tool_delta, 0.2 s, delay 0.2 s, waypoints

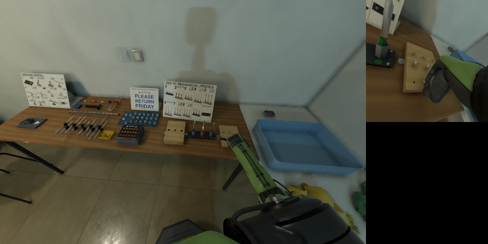R 327 705 481, 5 100 7, 56 -9 83, 0, tips 18 37 106, 19 53 109, 6 44 64, -10 42 57. Base. Head -17 45. Camera 737, 0 71 70, 100 0 0

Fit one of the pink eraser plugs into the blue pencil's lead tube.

R500501493500500501500t500504498i501495497m500500500r500500500 B500500500
